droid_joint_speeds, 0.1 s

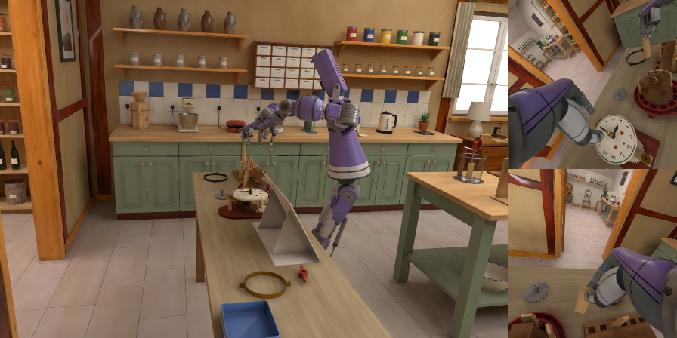R joints 98 27 -91 99 49 -64 92, 544 27 283, 7 34 -94, 100 -7 5, 0, tips 15 36 124, 16 55 125, 7 45 63, -10 44 55. L joints 47 107 -30 115 105 -54 1, 374 401 373, 0 0 -100, -96 26 0, 21, tips 15 -22 124, 15 -72 125, 6 -43 74, -10 -40 66. Torso joints 525. Base. Camera 151 2301 779, 14 -95 -27, -99 -16 5

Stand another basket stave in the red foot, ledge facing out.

[0.00, 0.02, 0.00, 0.00, 0.01, 0.02, -0.02, 1.00, 0.000, 0.000, 0.000, 0.000, 0.000, 0.000, 0.000, 0.000, 0.000, 0.000, 0.000, 0.000, -0.03, -0.02, 0.05, 0.01, -0.04, -0.03, 0.04, 0.78, 0.000, 0.000, 0.000, 0.000, 0.000, 0.000, 0.000, 0.000, 0.000, 0.000, 0.000, 0.000, 0.000, -0.040, 0.101, 0.00]
